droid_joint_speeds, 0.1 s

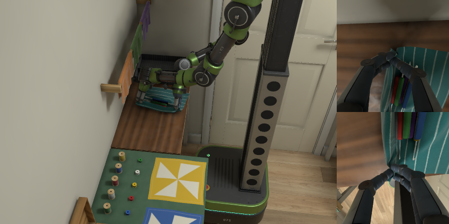R joints -35 -8 87 38 -53 114, 353 40 47, 5 5 -100, -10 -99 -5, 0, tips 0 -7 146, 12 5 148, -12 5 147. L joints -20 15 60 37 -58 82, 562 9 47, 27 5 -96, -10 -99 -8, 0, tips 0 4 145, 12 -5 148, -12 -12 145. Torso joints 783. Base. Camera 181 1669 1506, 10 -73 -68, -99 -13 0

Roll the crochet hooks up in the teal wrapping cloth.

[0.02, -0.05, 0.03, 0.05, 0.07, -0.04, 1.00, 0.000, 0.000, 0.000, 0.000, 0.000, 0.000, 0.000, 0.000, 0.000, -0.03, 0.02, -0.02, -0.06, 0.00, 0.05, 1.00, 0.000, 0.000, 0.000, 0.000, 0.000, 0.000, 0.000, 0.000, 0.000, 0.000, 0.000, 0.000, 0.00]
